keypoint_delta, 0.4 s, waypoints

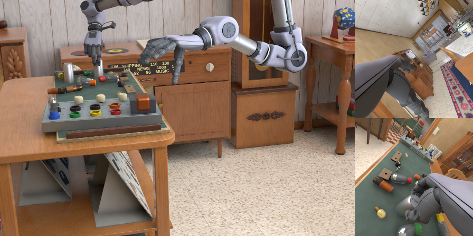R -369 487 2364, 0 100 0, -3 0 -100, 40, tips 15 19 124, 23 74 125, 5 74 126, -11 40 66, -27 37 60. L -58 323 1429, -50 80 -32, 73 59 34, 96, tips 15 12 123, 26 -105 124, 5 -106 125, -16 -106 122, -40 -102 103. Base. Camera 573, -1 31 95, 100 2 0

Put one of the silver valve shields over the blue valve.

R500500500500500485500500516t500506499i500497501m500496499r500500499l500500500 L500500500 B500500500
